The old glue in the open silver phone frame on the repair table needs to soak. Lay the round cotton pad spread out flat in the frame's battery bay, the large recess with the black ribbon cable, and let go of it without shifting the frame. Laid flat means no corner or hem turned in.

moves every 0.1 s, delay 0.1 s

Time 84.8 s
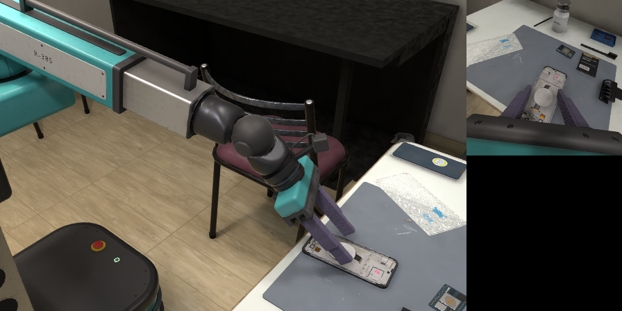C534 R554654401563575482473500404064e488596425

R494474502
R489468503
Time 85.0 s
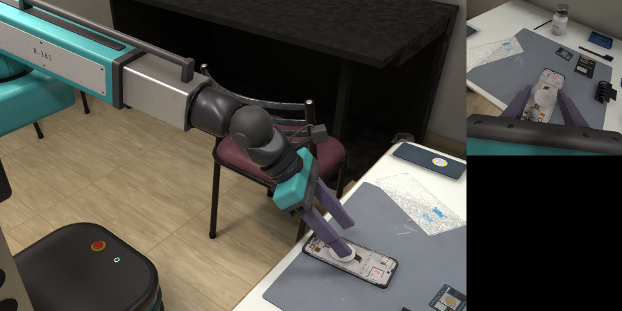C534 R553648401563575482473500404064e487592425

R484467504
R482469505
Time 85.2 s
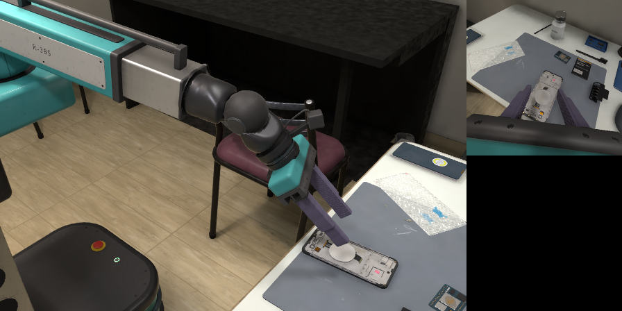C534 R550641402563575482473500404064e483586426

R483474505
R485481504
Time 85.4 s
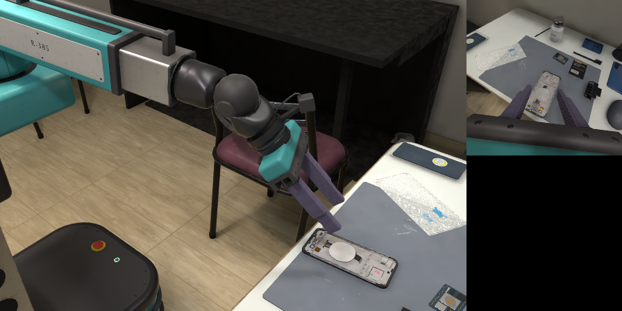C534 R546635403563575482473500404064e480581428

R488486504
R493493503
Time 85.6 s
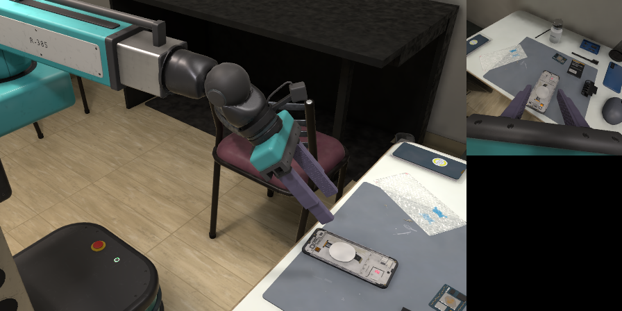C534 R543632404563575482473500404064e477578429

R498497501
hold
